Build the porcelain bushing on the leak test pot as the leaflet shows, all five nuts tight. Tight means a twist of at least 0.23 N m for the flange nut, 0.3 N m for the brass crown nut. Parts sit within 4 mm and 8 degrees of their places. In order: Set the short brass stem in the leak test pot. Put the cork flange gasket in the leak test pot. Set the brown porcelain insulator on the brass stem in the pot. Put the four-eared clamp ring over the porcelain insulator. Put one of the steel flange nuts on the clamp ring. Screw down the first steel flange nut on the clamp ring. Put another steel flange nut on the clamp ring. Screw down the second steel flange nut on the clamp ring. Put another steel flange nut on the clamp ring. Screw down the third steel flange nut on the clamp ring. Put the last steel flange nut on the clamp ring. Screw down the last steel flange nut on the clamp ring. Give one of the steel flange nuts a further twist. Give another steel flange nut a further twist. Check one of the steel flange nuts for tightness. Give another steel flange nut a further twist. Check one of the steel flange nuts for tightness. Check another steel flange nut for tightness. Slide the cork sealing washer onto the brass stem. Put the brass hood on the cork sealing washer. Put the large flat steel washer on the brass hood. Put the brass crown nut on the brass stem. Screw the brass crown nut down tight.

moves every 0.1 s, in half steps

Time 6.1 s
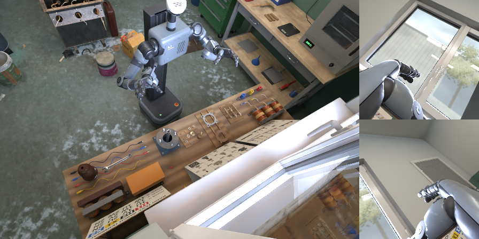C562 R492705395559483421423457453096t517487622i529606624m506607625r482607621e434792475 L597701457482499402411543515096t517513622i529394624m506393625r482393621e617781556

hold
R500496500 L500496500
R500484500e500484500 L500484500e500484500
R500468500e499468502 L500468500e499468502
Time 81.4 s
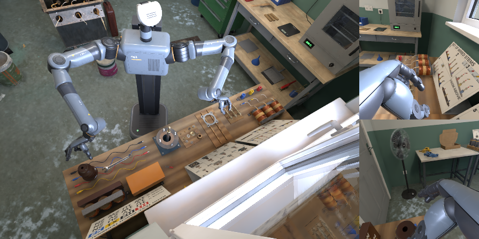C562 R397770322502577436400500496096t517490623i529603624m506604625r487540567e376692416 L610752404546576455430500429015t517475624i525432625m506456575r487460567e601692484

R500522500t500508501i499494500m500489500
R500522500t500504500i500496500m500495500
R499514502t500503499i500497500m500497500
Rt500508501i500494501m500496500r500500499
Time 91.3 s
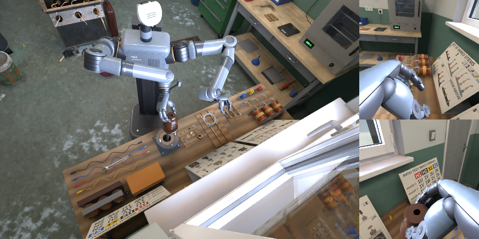C562 R519734375550577462443497418039t519517624i526573625m506572625r486543556e427669407 L610753404546576455430500429015t517475624i525432625m506456575r487460567e601692484

R499496502499502502500
R499502502
R496506502499500502500
R496506502498500503500
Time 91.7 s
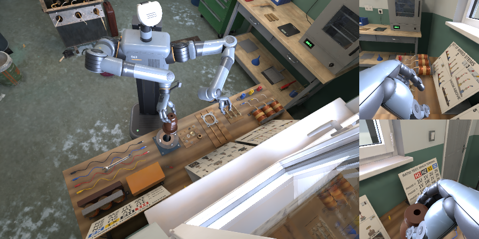C562 R519735375549578461442495419039t519517624i526573625m506572625r486543556e428670407 L610753404546577455430500429015t517475624i525432625m506456575r487460567e601692484

R497506500
R497506500497500500500t503538487
R498506503
R498506503
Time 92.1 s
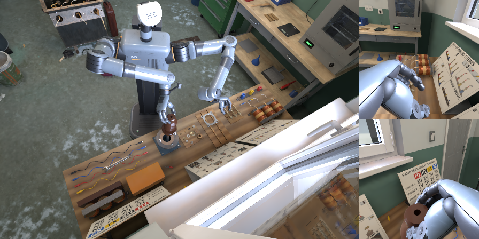C562 R519738375548578460442494419039t518517623i526573625m506572625r486543556e429670407 L610753404546576455430500429015t517475624i525432625m506456575r487460567e601692484

R498506503
hold
R499498502
hold
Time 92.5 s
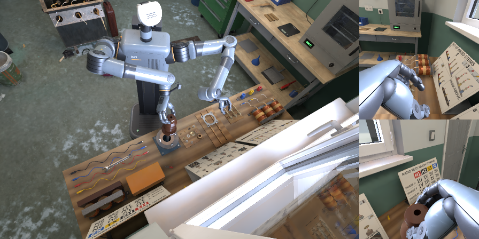C562 R519739375549578460442494419039t517517623i526573625m506572625r486543556e430671406 L610753404546576455430500429015t517475624i525432625m506456575r487460567e601692484

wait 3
R496494502
hold
hold
R497496500
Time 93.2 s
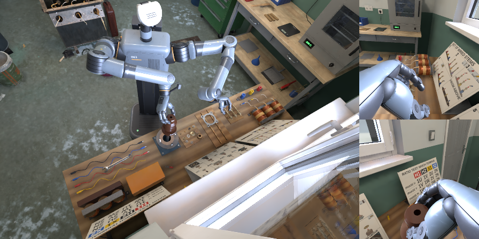C562 R518739375549578460442494419039t517517623i526573625m506572625r486543556e429671406 L610753404546576455430500429015t517475624i525432625m506456575r487460567e601692484

R497508500
R496522502
R498538503
R499550502
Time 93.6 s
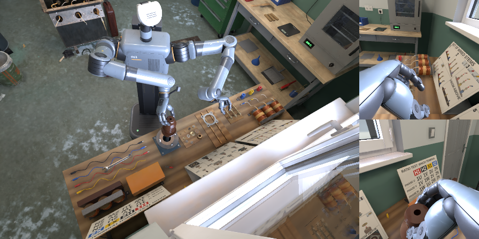C562 R518746375549578460442494419039t517517623i526573625m506572625r486543556e431673405 L610753404546576455430500429015t517475624i525432625m506456575r487460567e601692484

R498556499500500500500
R497554500
R497542500
R496528502
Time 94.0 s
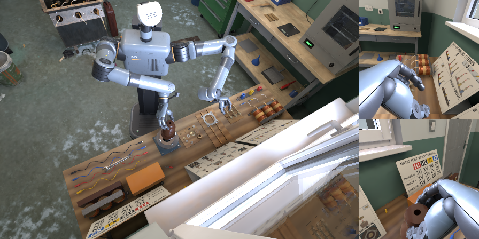C562 R518757374549578460442494418039t517517623i526573625m506572625r486543556e434679403 L610753404546577455430500429015t517475624i525432625m506456575r487460567e601692484

R496512502
hold
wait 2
R499496502
R497502500
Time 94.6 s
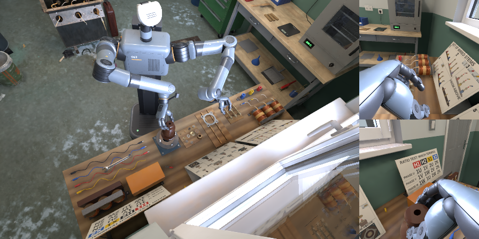C562 R518759374549578460442494418039t517517623i526573625m506572625r486543556e435680403 L610753404546576455430500429015t517475624i525432625m506456575r487460567e601692484

R497506500
R497506500
R497506500
R496508499
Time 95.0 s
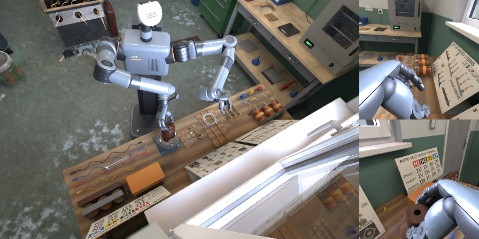C562 R518761374549578460442494418039t517517623i526573625m506572625r486543556e436682402 L610753404546576455430500429015t517475624i525432625m506456575r487460567e601692484

R496508499
R497508500
R497508500
R497508500
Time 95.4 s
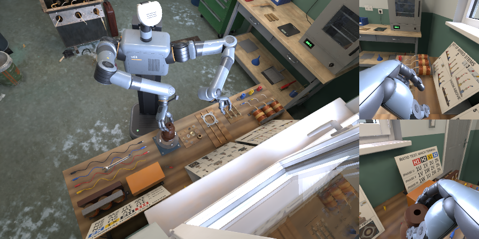C562 R518764374549578460442495418039t518517623i526573625m506572625r486543556e436683402 L610753404546576455430500429015t517475624i525432625m506456575r487460567e601692484

R497506500
R497506500
R497506500e506500502
R497508500e506500502
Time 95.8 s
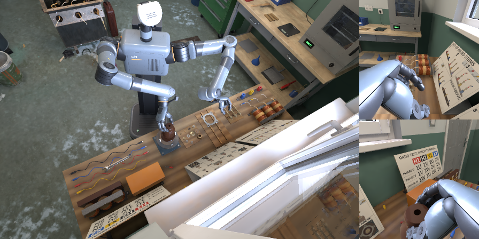C562 R518766374549578460442494418038t518517623i526573625m506572625r486543556e437684402 L610753404546576455430500429015t517475624i525432625m506456575r487460567e601692484

R497510500e503504500
R497496500
Rt502538488
hold
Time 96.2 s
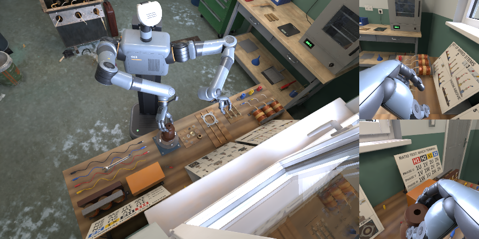C562 R518766374549578460442494418038t518517623i526573625m506572625r486543556e437684402 L610753404546576455430500429015t517475624i525432625m506456575r487460567e601693484

hold
R497496501
hold
R498494499
